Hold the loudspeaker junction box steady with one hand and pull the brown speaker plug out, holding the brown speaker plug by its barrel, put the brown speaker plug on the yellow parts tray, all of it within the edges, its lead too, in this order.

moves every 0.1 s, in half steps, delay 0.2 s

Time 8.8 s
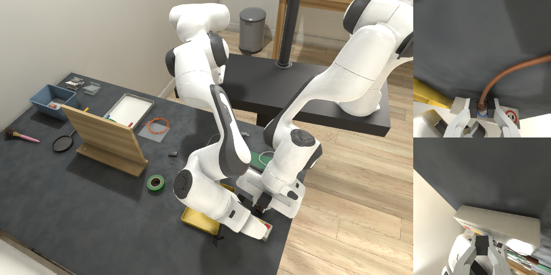C551 R519704332561579498446544572000e481638451 L526712346463589473583519447013e610601419

hold
hold
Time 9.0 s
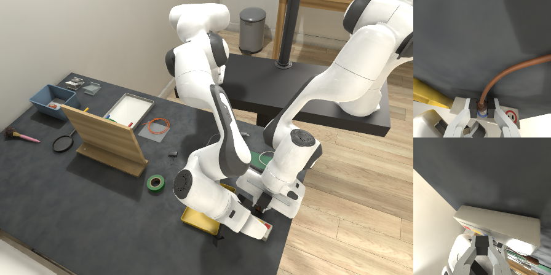C551 R519704332561579498446544572000e481638451 L526712346463589473583519447013e610601419

hold
hold
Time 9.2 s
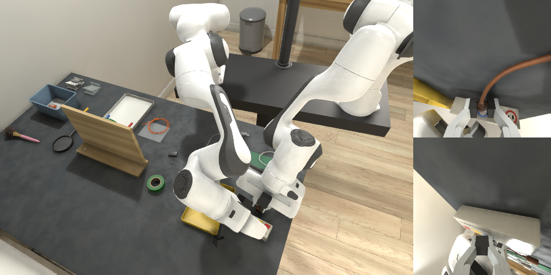C551 R519704332561579498446544572000e481638451 L526712346463589473583519447013e610601419

hold
hold
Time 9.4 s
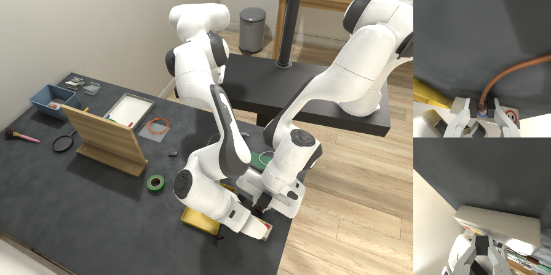C551 R519704332561579498446544572000e481638451 L526712346463589473583519447013e610601419

hold
hold
